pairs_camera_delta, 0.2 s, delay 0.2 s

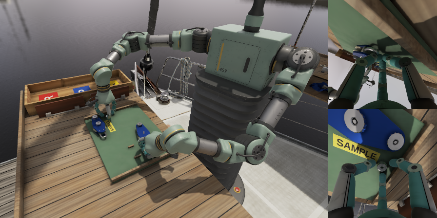R -293 31 947, -5 82 57, -46 -52 72, 37, tips 0 -26 146, 24 14 146, -22 13 146. L -84 161 769, -51 27 81, 3 95 -30, 0, tips 0 8 146, 6 -3 146, -7 -3 147. Base. Camera 1465, 5 -82 -57

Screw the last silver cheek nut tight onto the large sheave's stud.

R: position x=+0 y=+2 z=+1 rotation rx=+0.1 ry=-0.2 rz=+0.3 grip=-12 thumb thumb_x=+0 thumb_y=+6 thumb_z=+0 index index_x=-4 index_y=-3 index_z=+0 middle middle_x=+6 middle_y=-4 middle_z=+0 | L: position x=+0 y=+0 z=+0 thumb thumb_x=+0 thumb_y=-3 thumb_z=-1 index index_x=-3 index_y=+3 index_z=-2 middle middle_x=+5 middle_y=+3 middle_z=-3 | base forward=+0 left=+0 turn_left=+0.0
